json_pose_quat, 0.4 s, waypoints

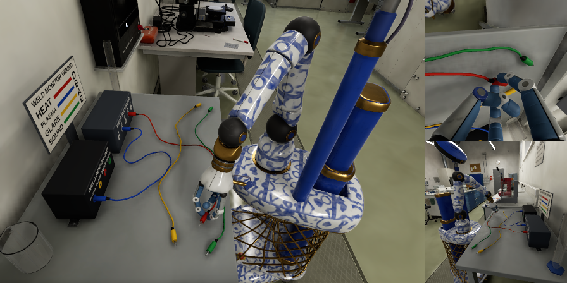R 226 386 37, 9 39 -92, 21 89 40, 20, tips 0 28 102, 13 3 148, -12 4 147. Base. Camera 131 776 650, 19 -74 -65, -95 -30 7
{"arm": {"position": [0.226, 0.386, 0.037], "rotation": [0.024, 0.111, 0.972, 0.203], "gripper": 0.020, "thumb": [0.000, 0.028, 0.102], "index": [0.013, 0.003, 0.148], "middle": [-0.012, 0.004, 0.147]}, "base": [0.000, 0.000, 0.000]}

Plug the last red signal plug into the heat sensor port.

{"arm": {"position": [0.299, 0.367, 0.090], "rotation": [0.053, 0.242, 0.948, 0.200], "gripper": 0.006, "index": [0.001, 0.001, 0.143], "middle": [-0.001, 0.001, 0.143]}}
